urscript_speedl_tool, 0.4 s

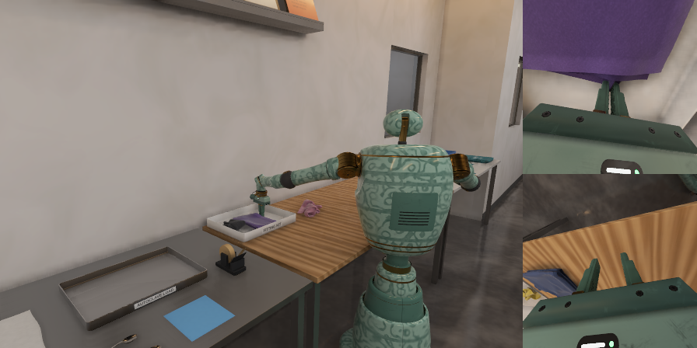R 919 514 1915, 4 97 26, -72 21 -67, 38. L -3 683 1899, 0 100 -1, -61 0 79, 6. Base. Camera 706, 0 22 98, 100 1 0

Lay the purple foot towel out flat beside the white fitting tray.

speedl(in_tool([0.000, 0.000, 0.000, 0.00, 0.00, 0.00]), a=5) # right
rq_move(166) # right
speedl(in_tool([-0.007, -0.002, -0.045, 0.00, -0.01, 0.00]), a=5) # left
rq_move(238) # left
set_base([0.000, 0.000, 0.000])
